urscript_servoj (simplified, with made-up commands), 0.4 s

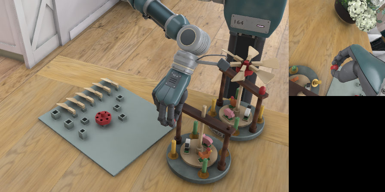R joints 108 34 -110 100 -115 72 -94, 613 -83 204, 1 0 -100, 97 -24 1, 11, tips 15 33 124, 23 58 125, 6 60 125, -10 41 58, -22 40 52. Torso joints 640. Base. Camera 1322 143 869, -72 -32 -62, -40 92 0
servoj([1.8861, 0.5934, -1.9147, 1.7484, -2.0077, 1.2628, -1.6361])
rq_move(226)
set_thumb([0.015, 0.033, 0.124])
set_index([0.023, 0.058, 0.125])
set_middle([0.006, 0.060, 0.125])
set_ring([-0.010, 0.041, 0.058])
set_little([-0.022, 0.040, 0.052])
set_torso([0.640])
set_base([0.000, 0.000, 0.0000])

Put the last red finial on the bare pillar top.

servoj([1.9363, 0.3822, -1.8633, 1.7442, -1.9219, 1.3830, -1.4845])
rq_move(255)
set_thumb([0.016, 0.044, 0.121])
set_index([0.023, 0.053, 0.124])
set_middle([0.006, 0.053, 0.122])
set_ring([-0.010, 0.041, 0.057])
set_little([-0.022, 0.042, 0.051])
set_torso([0.638])
set_base([0.000, 0.000, -0.0001])
